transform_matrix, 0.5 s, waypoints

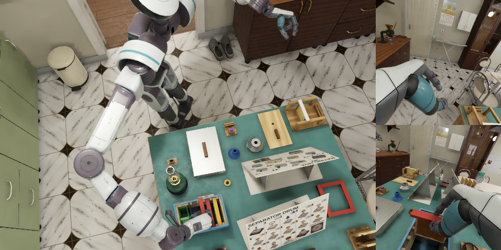R 468 -695 229, -3 36 -93, 88 45 14, 0, tips 30 41 154, 32 76 158, 8 43 95. L 621 372 340, 50 -49 -71, -71 -70 -2, 6, tips 29 -36 154, 30 -81 155, 7 -43 95. Base. Camera 538 -828 1661, -19 35 -92, 94 33 -7
right matrix: -0.469 0.883 -0.032 0.468 0.818 0.448 0.361 -0.695 0.334 0.143 -0.932 0.229; gripper: 0.000; thumb: 0.030 0.041 0.154; index: 0.032 0.076 0.158; middle: 0.008 0.043 0.095
left matrix: 0.492 -0.710 0.504 0.621 -0.518 -0.704 -0.487 0.372 0.700 -0.021 -0.714 0.340; gripper: 0.006; thumb: 0.029 -0.036 0.154; index: 0.030 -0.081 0.155; middle: 0.007 -0.043 0.095
base: 0.000 0.000 0.000

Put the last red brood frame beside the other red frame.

right matrix: -0.471 0.882 -0.007 0.467 0.829 0.446 0.337 -0.696 0.301 0.153 -0.941 0.176; thumb: 0.031 0.056 0.149; index: 0.030 0.062 0.154
left matrix: 0.491 -0.710 0.504 0.621 -0.518 -0.704 -0.487 0.371 0.700 -0.022 -0.713 0.340; thumb: 0.030 -0.036 0.154; middle: 0.007 -0.043 0.096
